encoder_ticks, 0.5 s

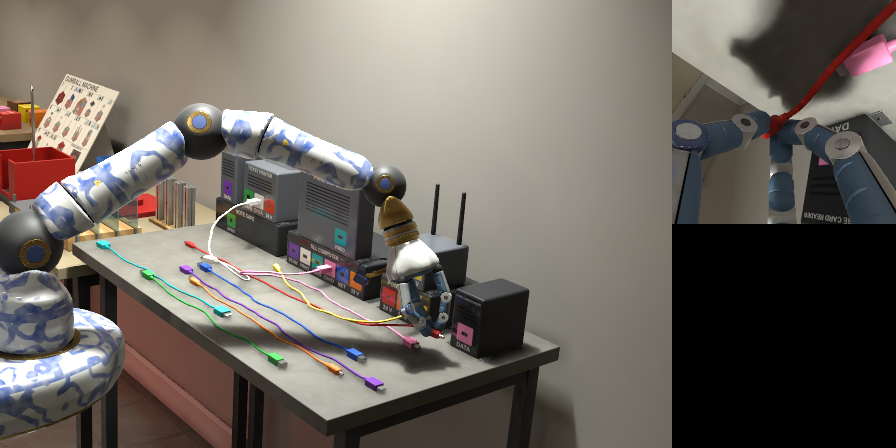R joints 7 53 -40 65 14 49 -49, 607 -390 62, 12 -47 -88, 97 24 0, 4, tips 0 -20 145, 2 2 145, -7 1 147. Torso joints 413. Base. Camera -425 -1419 653, 59 75 -28, 80 -60 6
2132,2655,1590,2789,2204,2601,1488,4,0,-20,145,2,2,145,-7,1,147,413,0,0,2048

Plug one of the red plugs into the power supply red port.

2157,2504,1685,2897,2181,2538,1235,46,0,11,125,-34,-19,103,34,-20,102,413,0,0,2048
